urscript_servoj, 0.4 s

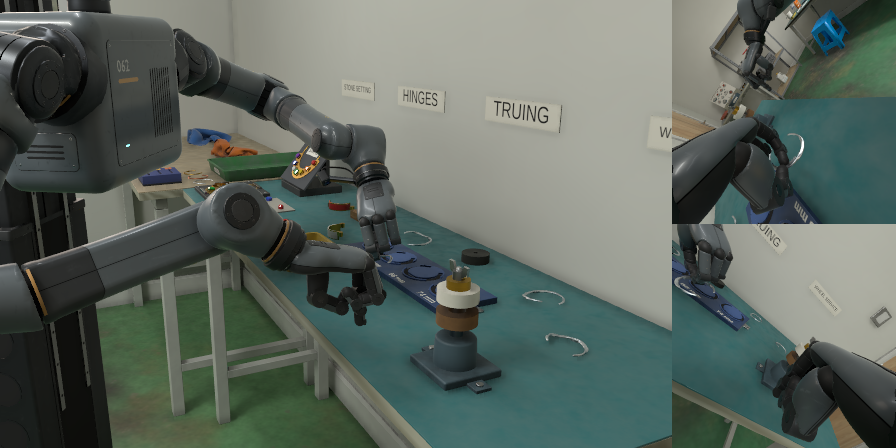R joints -10 41 -28 134 6 -51 24, 480 -157 80, 31 5 -95, 86 41 31, 0, tips 23 44 81, 24 48 124, 6 44 75, -13 40 67. L joints 26 72 -48 128 74 -40 -34, 479 133 64, 25 -4 -97, -13 99 -8, 0, tips 18 -39 107, 25 -53 108, 6 -45 68, -13 -42 61. Torso joints 652. Camera 583 -932 433, -16 95 -27, 99 17 -1
servoj([-0.1812, 0.7182, -0.4815, 2.3442, 0.1105, -0.8854, 0.4123]) # right
rq_move(255) # right
set_thumb([0.023, 0.044, 0.081]) # right
set_index([0.024, 0.048, 0.124]) # right
set_middle([0.006, 0.044, 0.075]) # right
set_ring([-0.013, 0.040, 0.067]) # right
servoj([0.4583, 1.2576, -0.8343, 2.2307, 1.2890, -0.6898, -0.5863]) # left
rq_move(255) # left
set_thumb([0.018, -0.039, 0.107]) # left
set_index([0.025, -0.053, 0.108]) # left
set_middle([0.006, -0.045, 0.068]) # left
set_ring([-0.013, -0.042, 0.061]) # left
set_torso([0.652])

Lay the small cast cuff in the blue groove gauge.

servoj([-0.1812, 0.7176, -0.4818, 2.3441, 0.1087, -0.8860, 0.4125]) # right
set_thumb([0.024, 0.044, 0.080]) # right
set_index([0.024, 0.047, 0.124]) # right
set_ring([-0.013, 0.041, 0.066]) # right
servoj([0.0850, 1.2909, -0.6354, 2.3115, 0.7500, -0.5564, 0.0678]) # left
set_thumb([0.019, -0.046, 0.104]) # left
set_index([0.024, -0.044, 0.102]) # left
set_middle([0.006, -0.044, 0.065]) # left
set_ring([-0.013, -0.042, 0.058]) # left
